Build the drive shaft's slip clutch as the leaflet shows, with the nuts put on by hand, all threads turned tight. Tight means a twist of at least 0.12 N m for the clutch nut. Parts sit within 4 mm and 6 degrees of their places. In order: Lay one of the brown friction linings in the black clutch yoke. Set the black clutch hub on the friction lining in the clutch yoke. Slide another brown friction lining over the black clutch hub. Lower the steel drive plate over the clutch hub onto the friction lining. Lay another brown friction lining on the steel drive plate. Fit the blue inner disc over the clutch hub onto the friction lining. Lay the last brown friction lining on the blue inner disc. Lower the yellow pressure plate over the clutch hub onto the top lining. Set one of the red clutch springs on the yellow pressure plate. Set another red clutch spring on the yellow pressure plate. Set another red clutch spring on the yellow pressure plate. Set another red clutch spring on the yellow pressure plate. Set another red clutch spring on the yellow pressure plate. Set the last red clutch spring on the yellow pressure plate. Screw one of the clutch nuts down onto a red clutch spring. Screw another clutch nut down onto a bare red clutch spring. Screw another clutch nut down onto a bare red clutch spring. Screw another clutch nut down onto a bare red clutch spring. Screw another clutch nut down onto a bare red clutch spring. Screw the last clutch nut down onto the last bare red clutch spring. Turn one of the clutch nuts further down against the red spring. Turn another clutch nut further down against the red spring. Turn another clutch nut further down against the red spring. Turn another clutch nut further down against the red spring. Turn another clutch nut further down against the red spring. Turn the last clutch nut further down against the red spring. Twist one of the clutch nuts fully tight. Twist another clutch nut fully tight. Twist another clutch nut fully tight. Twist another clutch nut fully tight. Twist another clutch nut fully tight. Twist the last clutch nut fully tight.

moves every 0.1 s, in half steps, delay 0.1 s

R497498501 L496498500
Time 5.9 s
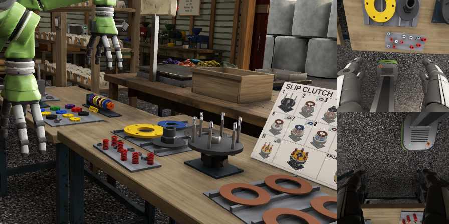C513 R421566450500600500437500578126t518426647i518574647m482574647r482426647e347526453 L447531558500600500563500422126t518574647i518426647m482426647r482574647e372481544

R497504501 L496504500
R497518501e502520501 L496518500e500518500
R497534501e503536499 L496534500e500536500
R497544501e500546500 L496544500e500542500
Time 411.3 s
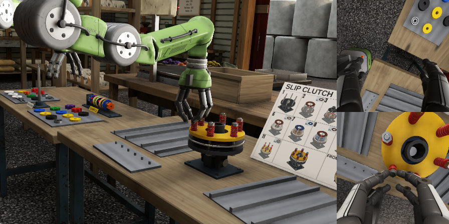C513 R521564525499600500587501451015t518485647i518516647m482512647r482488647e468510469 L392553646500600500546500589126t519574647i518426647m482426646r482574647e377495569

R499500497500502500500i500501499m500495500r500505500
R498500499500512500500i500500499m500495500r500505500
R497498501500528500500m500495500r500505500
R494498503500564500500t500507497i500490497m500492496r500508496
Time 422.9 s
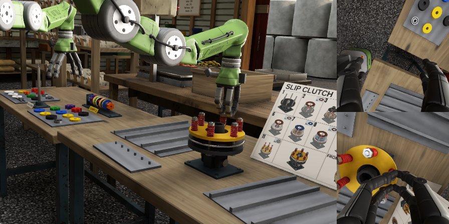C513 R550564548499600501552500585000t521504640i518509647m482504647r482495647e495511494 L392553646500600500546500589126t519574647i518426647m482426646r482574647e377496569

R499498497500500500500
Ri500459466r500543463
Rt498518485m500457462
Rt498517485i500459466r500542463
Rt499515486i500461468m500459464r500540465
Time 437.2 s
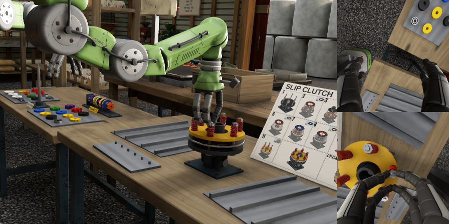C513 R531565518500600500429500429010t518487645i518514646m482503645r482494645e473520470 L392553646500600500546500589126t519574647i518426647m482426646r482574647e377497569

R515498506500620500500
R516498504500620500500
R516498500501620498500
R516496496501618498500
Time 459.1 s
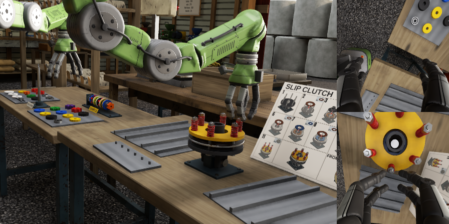C513 R556558518500600500556500583024t519480647i518520646m482519646r482481646e494516478 L392553646500600500546500589126t519574647i518426647m482426646r482574647e377497569

R512498539500418500500
R511498536500418500500
R510498538500418500500
R509498537501418498500
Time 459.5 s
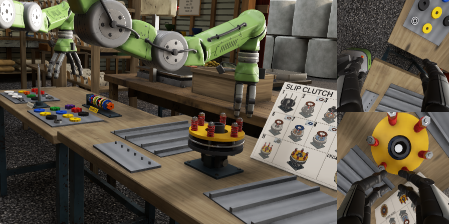C513 R559558526499600500497500600023t519481647i518520646m482519646r482481646e498511484 L392553646500600500546500589126t519574647i518426647m482426646r482574647e377497569

R509498537503418499500
R509502537500418500500
R510508535500424500500
R506526522501450498500
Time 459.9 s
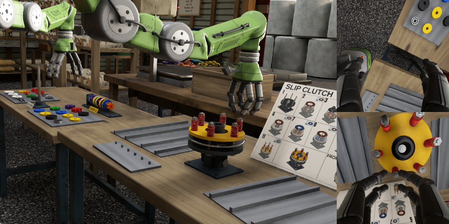C513 R561559535500600499440500580023t519481647i518520646m482519646r482481646e501505489 L392553646500600500546499589126t519574647i518426647m482426646r482574647e377497569

R502540508503476499500
R500528500
R499508497
R498498496501500498500
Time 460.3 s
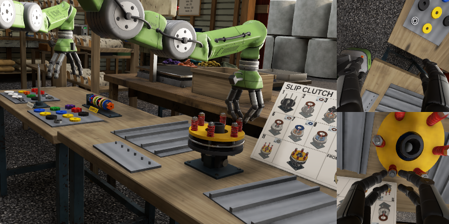C513 R562565538499600500427499568023t519481647i518520646m482519646r482481646e501506490 L392553646500600500546500589126t519574647i518426647m482426646r482574647e377497569

hold
hold
R498498499
Rt500504500i500498501m500498501r500502501
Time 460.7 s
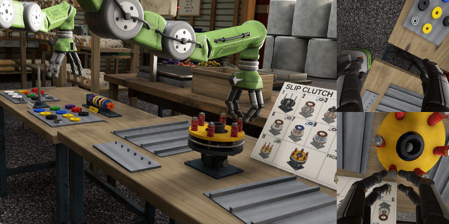C513 R562565538500600500427500568023t519481647i518520646m482519646r482481646e501506490 L392553646500600500546500589126t519574647i518426647m482426646r482574647e377497569

R498498499500496500500t500506500i500496501m500496501r500504501
R497498498500492500500i500496500r500505500
Rt500506500i500494500m500494500r500506500
Rt500500499i500494500m500494500r500506500
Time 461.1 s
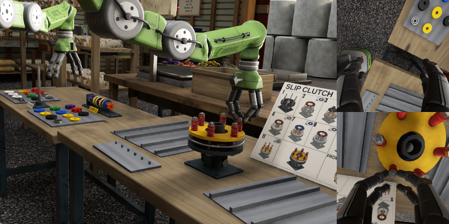C513 R562565538500600500425500566015t519485647i518516647m482515647r482486647e501506490 L392553646500600500546500589126t519574647i518426647m482426646r482574647e377497569

Ri500499500m500494500r500506500
R497498498498500499500m500494500r500506500
Rm500494499r500506499
R499498497500500500500i500497499m500498499r500502499
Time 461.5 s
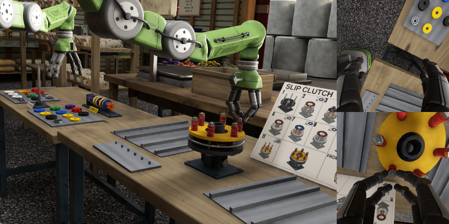C513 R562565538500600499424501566016t519484647i518515647m482508647r482492647e501506490 L392553646500600500546500589126t519574647i518426647m482426646r482574647e377497569

Rt500514494i500479491m500482490r500518490
R499498497500502500500t500526486i500463478m500467477r500533477
R500498496500510500500t500533480i500455467m500459467r500541467
R500496496500520500500r500539468
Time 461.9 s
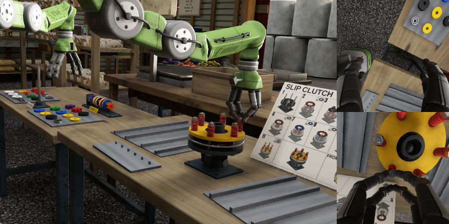C513 R562565538500600499427500568010t519486645i518513646m482505645r482496645e501506490 L392553646500600500546500589126t519574647i518426647m482426646r482574647e377497569

R501496494501524498500i500456468
R501496494501524498500m500461469
R501496494500524500500t499531482r500538469
R500496496500524500500
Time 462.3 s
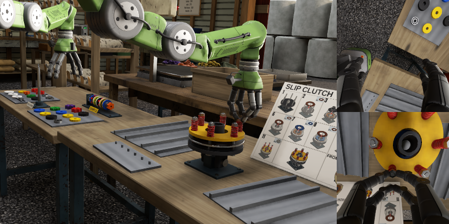C513 R563565537500600500440500580010t519487645i518513646m482505645r482496644e501507489 L392553646500600500546500589126t519574647i518426647m482426646r482574647e377497569

R499496495500524500500
R499496495500522500500
R500496496500514500500
hold
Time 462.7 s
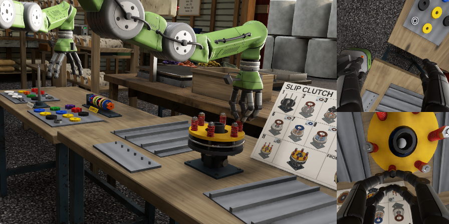C513 R563565536500600500453500588010t518487645i518513646m482505645r482496644e501507489 L392553646500600500546500589126t519574647i518426647m482426646r482574647e377497569

hold
R499496497500510500500
R500496496500520500500
R501496494500524500500
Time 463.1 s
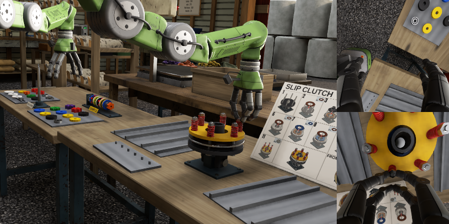C513 R563565536500600500459500591008t518487645i518511646m482505645r482496644e501508489 L392553646500600500546500589126t519574647i518426647m482426646r482574647e377497569

R500498496500526500500
R500498496498526499500
R500498496498524499500
R500498496498524499500
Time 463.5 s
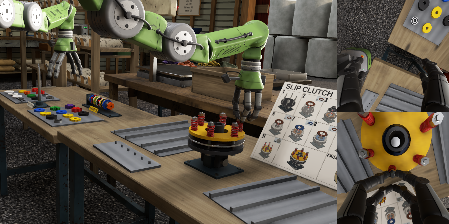C513 R563565535500600500476500597008t517487646i518511646m482505645r482496644e502508489 L392553646500600500546500589126t519574647i518426647m482426646r482574647e377497569

R501498494498526499500
R501498494498526499500t502531481i499458469
R499498495498524499500i499458469
R499498495500516500500i498458469
